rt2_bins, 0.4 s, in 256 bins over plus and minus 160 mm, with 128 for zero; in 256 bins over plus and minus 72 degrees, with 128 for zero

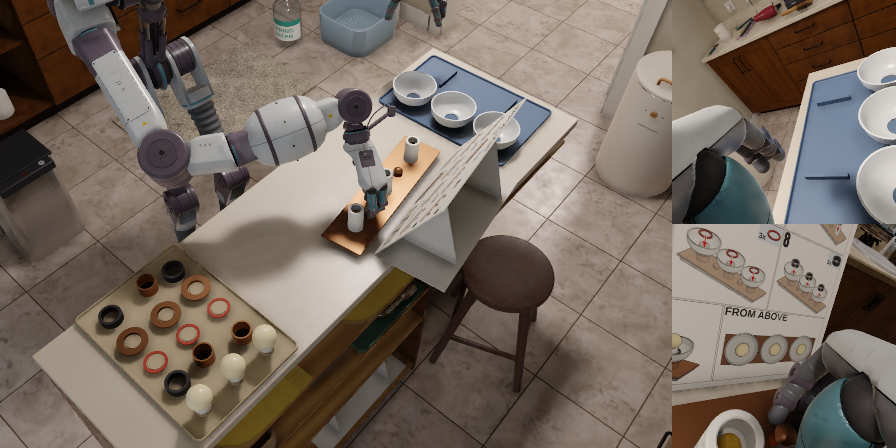R 758 159 43, -1 1 -100, 92 -39 -1, 19, tips 20 38 152, 34 76 154, 9 79 154. L 382 613 194, 0 0 -100, -70 -71 0, 119, tips 22 14 152, 34 -130 153, 9 -130 155. Camera 1558 -551 1267, -50 38 -78, 60 80 0

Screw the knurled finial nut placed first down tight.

0 128 128 128 128 128 128 210 128 127 128 128 129 128 128 128 128 128 128 128 128 128 128 0 128 128 128 128 128 128 128 128 128
